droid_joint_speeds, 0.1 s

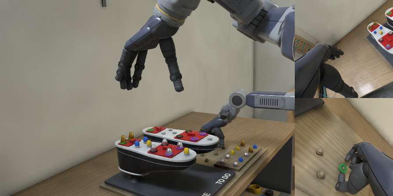R joints 55 39 -68 72 36 -53 0, 581 -300 15, 0 -1 -100, 99 12 0, 19, tips 17 23 107, 17 71 108, 6 44 74, -10 41 66, -21 39 60. L joints -44 102 57 123 -81 -104 -77, 392 265 381, 0 0 -100, -100 0 0, 96, tips 15 12 123, 21 -106 124, 4 -106 125, -13 -107 122, -28 -104 102. Torso joints 676. Base. Camera 2 747 482, 64 -74 -20, -77 -64 -6

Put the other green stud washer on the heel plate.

[0.00, 0.00, 0.00, 0.00, 0.00, 0.00, 0.00, 0.85, 0.005, 0.050, -0.009, 0.005, -0.052, -0.007, 0.000, 0.000, 0.000, 0.000, 0.000, 0.000, 0.000, 0.000, 0.000, 0.00, 0.00, 0.00, 0.00, 0.00, 0.00, 0.00, 0.00, 0.000, 0.000, 0.000, 0.000, 0.000, 0.000, 0.000, 0.000, 0.000, 0.000, 0.000, 0.000, 0.000, 0.000, 0.000, 0.000, 0.000, 0.000, 0.00]
